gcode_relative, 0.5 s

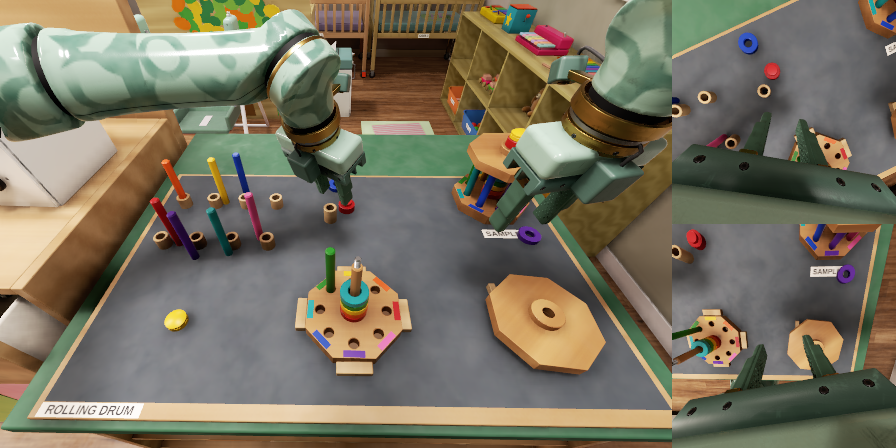R 447 -226 190, 14 3 -99, 21 -98 0, 51. L 558 3 136, 23 -19 -96, -62 -78 0, 36. Base. Head 0 46. Camera 196 0 439, 69 0 -73, 0 -100 0

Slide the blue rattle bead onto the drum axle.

T2 G91 G1 X105.6 Y-3.2 Z-42.9 A-5.2 B-6.4 C9.5 S35.8
